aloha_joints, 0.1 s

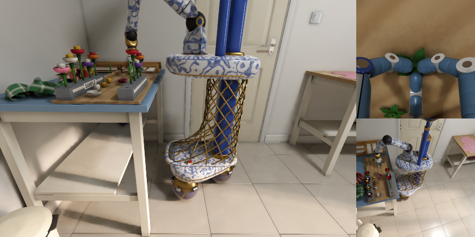R joints -20 48 -35 119 56 31 -76, 448 -63 818, 0 0 -100, 94 34 0, 10, tips 0 -13 133, 10 6 133, -12 7 133. Torso joints 573. Base. Camera 167 1120 1015, -1 -92 -39, -100 1 1
[-0.351, 0.836, -0.606, 2.080, 0.975, 0.533, -1.332, 0.07, 0.000, -0.013, 0.133, 0.010, 0.006, 0.133, -0.012, 0.007, 0.133, 0.573, 0.000, 0.000, 0.000]

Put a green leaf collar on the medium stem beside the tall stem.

[-0.385, 0.801, -0.640, 2.092, 0.937, 0.559, -1.294, 0.00, 0.000, -0.009, 0.130, 0.006, 0.003, 0.129, -0.006, 0.004, 0.130, 0.573, 0.000, 0.000, 0.000]
